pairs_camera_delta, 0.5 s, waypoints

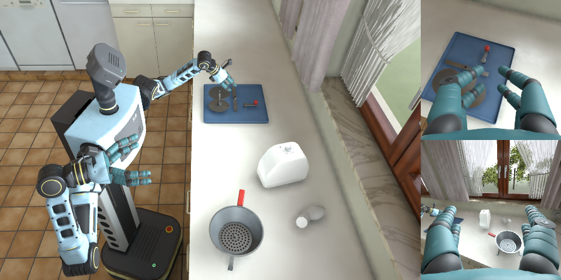R -194 52 850, 92 -23 32, 38 73 -57, 112, tips 19 -66 131, 19 66 131, -19 66 131, -19 -66 131. L 104 -285 1599, 60 39 70, 31 69 -65, 23, tips 19 19 131, 19 -20 131, -19 -19 131, -19 20 131. Base. Camera 2124, 1 -68 -73

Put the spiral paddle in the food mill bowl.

R: position x=+0 y=+0 z=+0 rotation rx=+0.0 ry=+0.1 rz=+0.0 | L: position x=-39 y=-16 z=+88 rotation rx=+0.6 ry=-7.0 rz=-7.2 thumb thumb_x=+0 thumb_y=+0 thumb_z=+1 index index_x=+0 index_y=+0 index_z=+0 middle middle_x=+0 middle_y=+0 middle_z=+0 | base forward=+0 left=+0 turn_left=+0.0
